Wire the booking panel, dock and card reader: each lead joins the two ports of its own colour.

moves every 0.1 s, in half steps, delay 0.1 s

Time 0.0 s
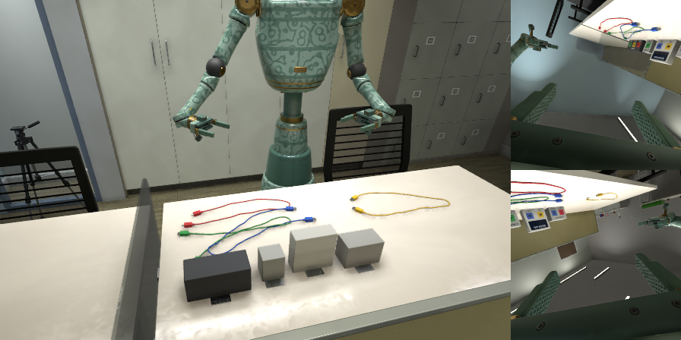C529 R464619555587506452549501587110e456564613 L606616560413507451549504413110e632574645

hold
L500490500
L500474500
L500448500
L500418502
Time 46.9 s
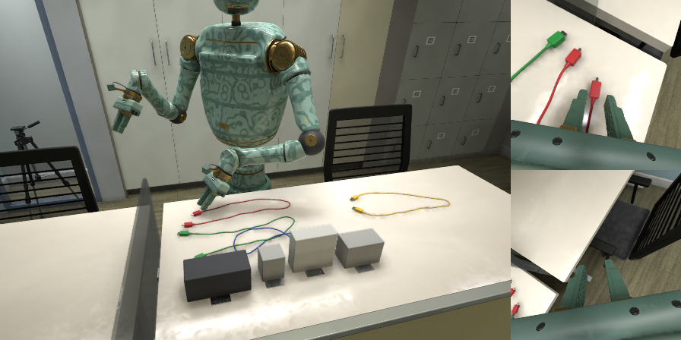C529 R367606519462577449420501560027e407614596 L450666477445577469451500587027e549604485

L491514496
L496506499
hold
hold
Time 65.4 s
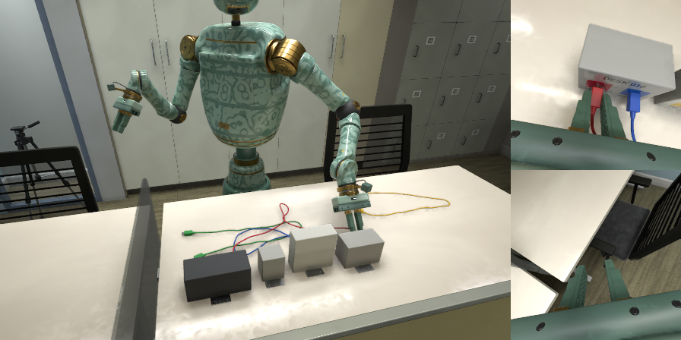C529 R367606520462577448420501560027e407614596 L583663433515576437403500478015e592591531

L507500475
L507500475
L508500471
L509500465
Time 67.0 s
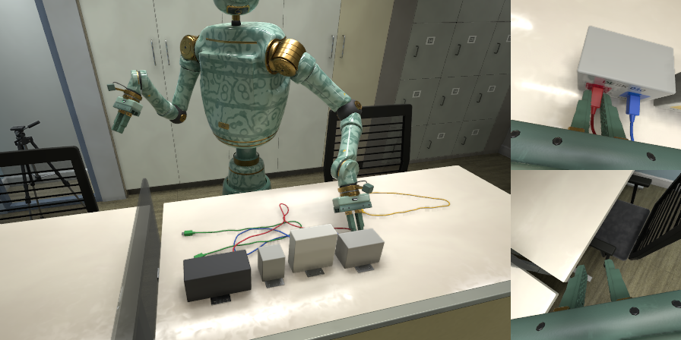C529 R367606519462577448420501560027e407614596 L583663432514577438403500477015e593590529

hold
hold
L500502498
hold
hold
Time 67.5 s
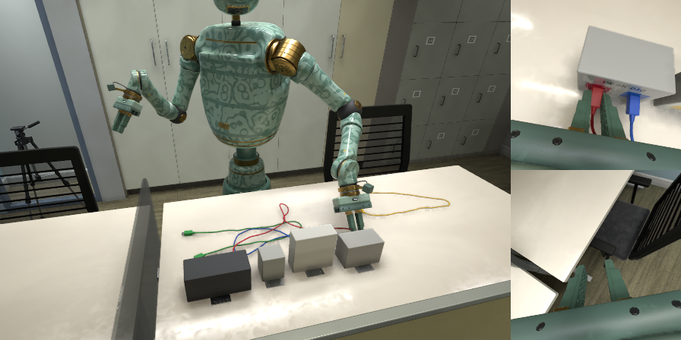C529 R367606519462577448420501560027e407614596 L583663432514577438403500477015e593590529

hold
L500500500
hold
hold
hold
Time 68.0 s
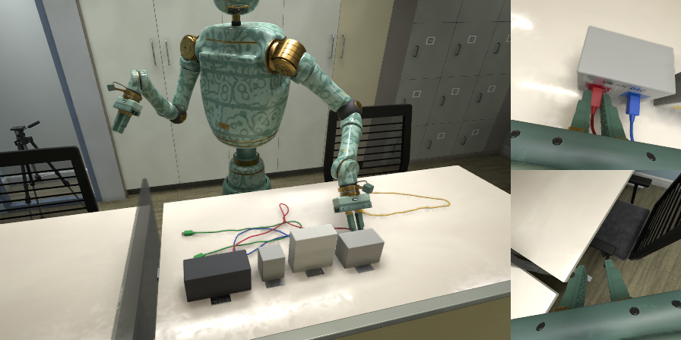C529 R367606519462577448420501560027e407614596 L583663432514577438403500477015e593590529

L500500500500500500515
hold
hold
hold
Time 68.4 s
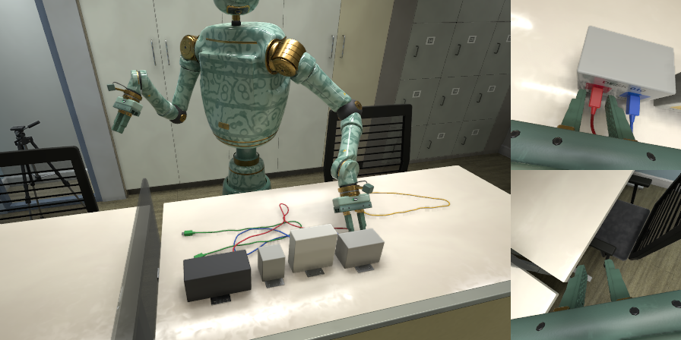C529 R367606519462577448420501560027e407614596 L583663432514577438403500477030e593590529

L500496500
L497488504
L486478508500502500500
L459462513500510500497
L430452513502518500500
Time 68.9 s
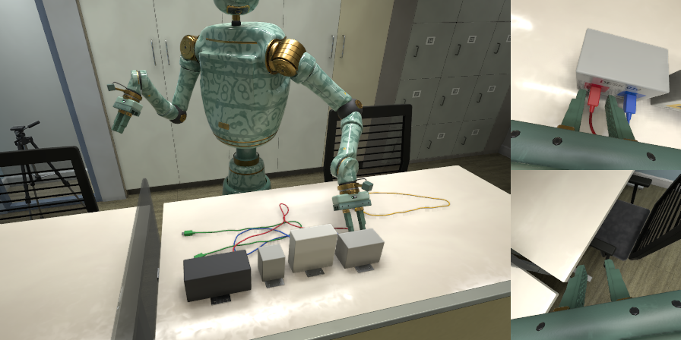C529 R367606519462577448420501560027e407614596 L583661432514577438403500477030e594589530

L413458508502524498500
L404468500502528498500
L401476496502530500500
L399484495502530500500e500498457
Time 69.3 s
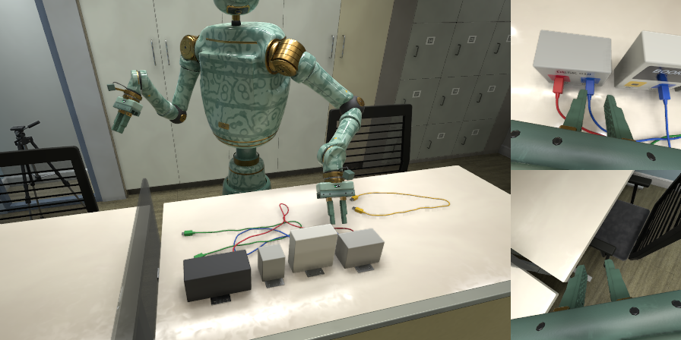C529 R367606519462577448420501560027e407614596 L564652434504578438400501495027e595587529

L400488493502528500500e495502448
L400490491502528500500
L400492489502528500500
L400496489502530498500
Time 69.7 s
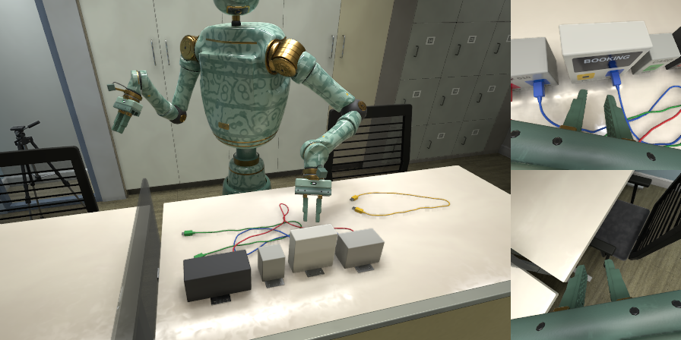C529 R367606519462577449420501560027e407614596 L542649433491579439401501517027e594588519

L400498489502530498500
L399500487502528500500
L401502487502528500500
L401504487504530501500
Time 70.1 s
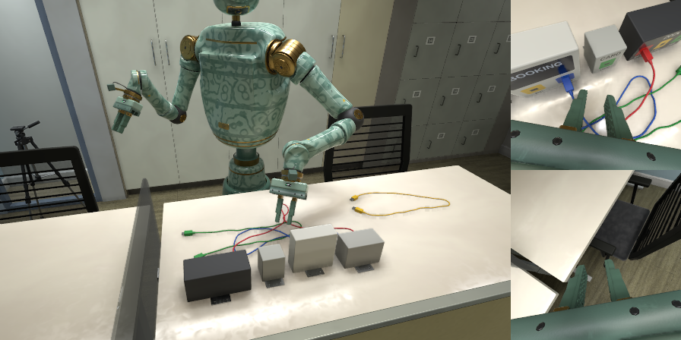C529 R367606519462577449420501560027e407614596 L522648431480580443407502535027e587592506

L403506488504528501500
L403508486502528500500
L401510485502530500500
L401514485502530500500
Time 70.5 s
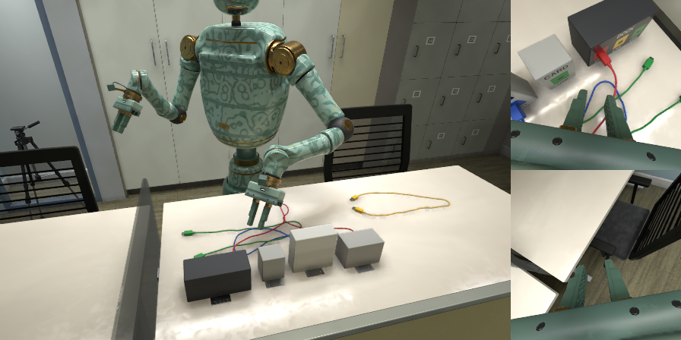C529 R367606519462577449420501560027e407614596 L500650428469581450416502555027e575597494

L403518486502528500500
L405520486502528500500
L411526485504528501500
L425530488502528500500
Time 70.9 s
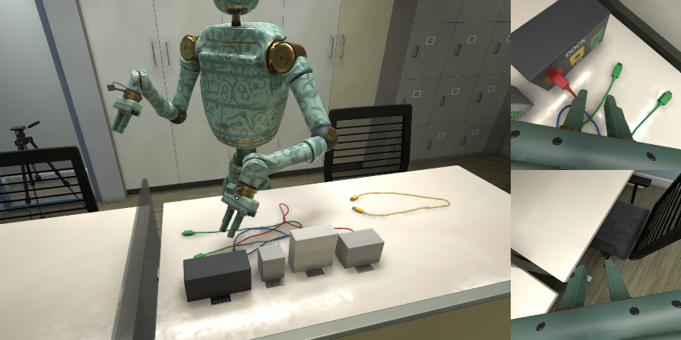C529 R367606519462577449420501560027e407614596 L476654424458582461433501574027e559601486

L450528493502524500500
L474520495502520500500
L490510498
hold
